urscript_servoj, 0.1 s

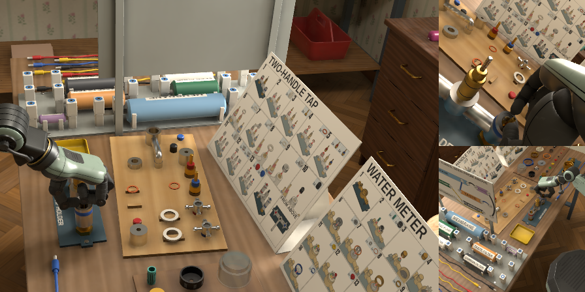R joints 0 -14 119 13 -66 -20, 477 63 77, 6 2 -100, 94 32 6, 7, tips 22 38 128, 24 73 131, 8 54 83, -13 49 75. Torso joints 757. Base. Camera 620 -978 929, 10 83 -55, 99 -6 9
servoj([-0.0055, -0.2525, 2.0838, 0.2244, -1.1601, -0.3433])
rq_move(240)
set_thumb([0.022, 0.038, 0.128])
set_index([0.024, 0.073, 0.131])
set_middle([0.008, 0.054, 0.083])
set_ring([-0.013, 0.049, 0.075])
set_torso([0.757])
set_base([0.000, 0.000, 0.0000])

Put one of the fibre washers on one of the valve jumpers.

servoj([-0.0065, -0.2456, 2.1080, 0.2237, -1.1911, -0.3393])
rq_move(237)
set_thumb([0.022, 0.037, 0.129])
set_index([0.023, 0.075, 0.130])
set_middle([0.008, 0.053, 0.087])
set_ring([-0.013, 0.048, 0.079])
